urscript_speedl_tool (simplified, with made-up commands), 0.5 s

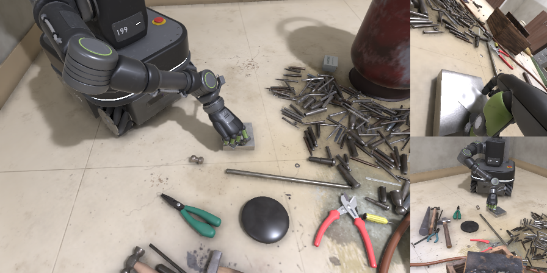R 67 648 517, 0 100 1, 75 0 -66, 29, tips 19 21 97, 19 82 97, 6 50 66, -12 47 59, -26 45 54. Camera 672, -3 77 63, 100 3 0

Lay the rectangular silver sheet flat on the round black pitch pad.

speedl(in_tool([-0.055, -0.004, 0.000, 0.00, 0.00, 0.03]), a=5)
rq_move(175)
set_thumb([0.000, 0.000, 0.000])
set_index([0.000, 0.000, 0.000])
set_middle([0.000, 0.000, 0.000])
set_ring([0.000, 0.000, 0.002])
set_little([0.000, 0.000, 0.000])
